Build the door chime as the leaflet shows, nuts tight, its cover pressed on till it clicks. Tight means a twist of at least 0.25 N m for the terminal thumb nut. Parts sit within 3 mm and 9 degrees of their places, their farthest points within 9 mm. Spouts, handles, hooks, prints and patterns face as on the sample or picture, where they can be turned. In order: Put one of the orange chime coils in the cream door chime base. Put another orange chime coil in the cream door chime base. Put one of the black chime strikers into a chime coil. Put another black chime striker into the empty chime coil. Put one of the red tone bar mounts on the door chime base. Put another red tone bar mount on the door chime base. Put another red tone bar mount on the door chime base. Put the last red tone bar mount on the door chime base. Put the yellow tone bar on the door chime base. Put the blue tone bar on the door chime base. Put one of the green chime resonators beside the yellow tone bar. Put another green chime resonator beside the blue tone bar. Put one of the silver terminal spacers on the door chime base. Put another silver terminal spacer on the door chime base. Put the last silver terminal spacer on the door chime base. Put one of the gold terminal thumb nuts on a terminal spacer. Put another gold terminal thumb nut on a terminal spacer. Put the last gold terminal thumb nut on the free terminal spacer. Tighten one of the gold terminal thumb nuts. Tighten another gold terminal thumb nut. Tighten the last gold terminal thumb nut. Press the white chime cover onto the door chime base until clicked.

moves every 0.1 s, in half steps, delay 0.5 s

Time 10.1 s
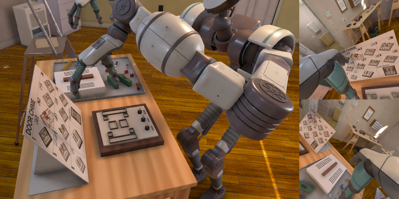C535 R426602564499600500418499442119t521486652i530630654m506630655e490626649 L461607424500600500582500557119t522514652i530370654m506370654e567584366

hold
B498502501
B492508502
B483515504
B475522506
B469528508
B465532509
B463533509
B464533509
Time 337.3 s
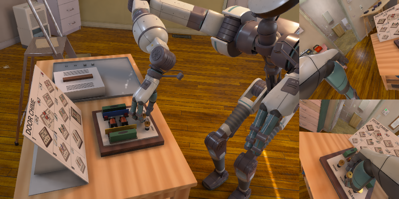C535 R500663457498600502435501424027t521534653i534582655m509582655e491576583 L580607371500600500573500569119t522514652i530370654m506370654e701592351

R498500500498444498500e497542512
R498502502500444498500e492560501
R498502502500444498500e490556497
R498500500500442498500
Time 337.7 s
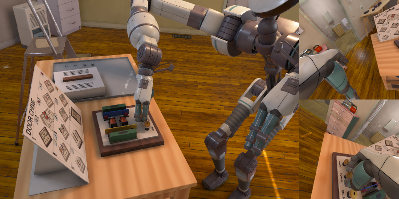C535 R500663457498600501479501402027t521534653i534582655m509582655e494576592 L580606370500600500573500569119t522514652i530370654m506370654e701592351

R498500500500434498500
R502500498502426498500
R504502499502422498500e478520435
R502504496502410498500m501506501e476510418
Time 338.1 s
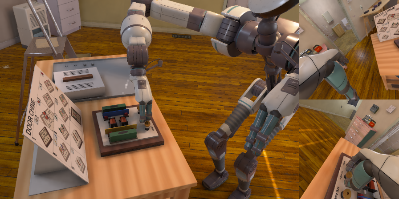C535 R500663457498600500519501402027t521534653i534581655m509582655e493584593 L580607370500600500573500569119t522514652i530370654m506370654e701592351

R502504496502396498500m501507502
R500500496504386499500e476504382
R500502498504388500500m501500500
R499500496504424500500m500499499
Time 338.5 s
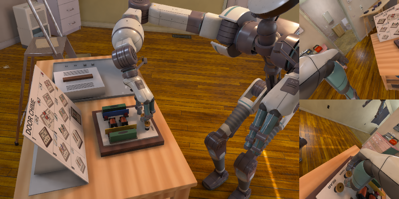C535 R499663458498600499562501422024t521534653i534581655m508577653e491591588 L580606371500600500573500569119t522514652i530370654m506370654e701592351

hold
Rm499499500
hold
hold
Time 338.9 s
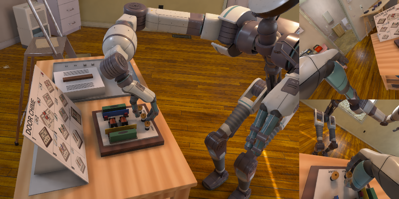C535 R499663457499600498599500486027t521535653i534581655m509583655e486593569 L580607370500600500573500569119t522514652i530370654m506370654e701592351

hold
Rt500502500i500497500m500497500
Rt500504500i500495500m500495500
Ri500495500m500495500
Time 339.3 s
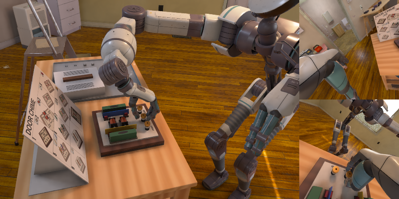C535 R499663457500600499600500509027t521535653i534581655m509582654e485594559 L580606370500600500573500569119t522514652i530370654m506370654e701592351

R500500500500498500500t500504500i500495500m500495500
R500500500t500503500i500499500
R500500500500500500500t500502499i500497499m500498499
Rt501514496i499491497m500493497
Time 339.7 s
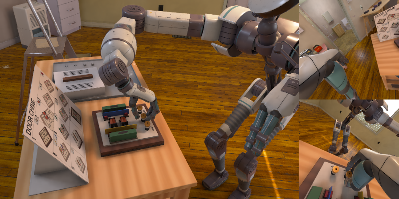C535 R499663457499600500600501508024t521535653i534580655m509580655e485594559 L580607370500600500573500569119t522514652i530370654m506370654e701592351

Rt502523492i498487496m499489495
Rt502521493
hold
R500498500500518500500t502519494m500491496e502492518
R502498502500558502500t502517495i498490497
